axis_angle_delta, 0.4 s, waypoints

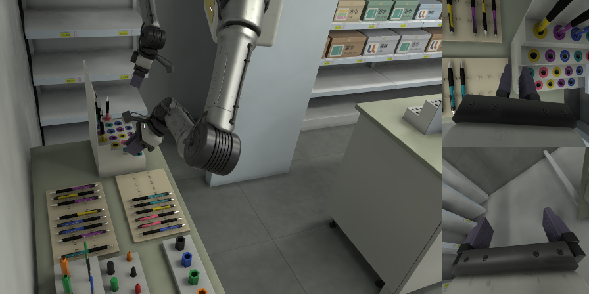R 303 -220 143, 31 -4 -95, 13 99 0, 94. L 306 193 119, 66 -3 -75, 8 -99 12, 17. Base. Camera 249 1186 871, -17 -79 -59, -98 12 12

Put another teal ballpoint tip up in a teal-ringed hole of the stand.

right position: 0.0 0.0 0.0
left position: -2.1 7.1 -3.4; rotation: -0.06 0.99 0.09 35.9
base: 0.0 0.0 0.0
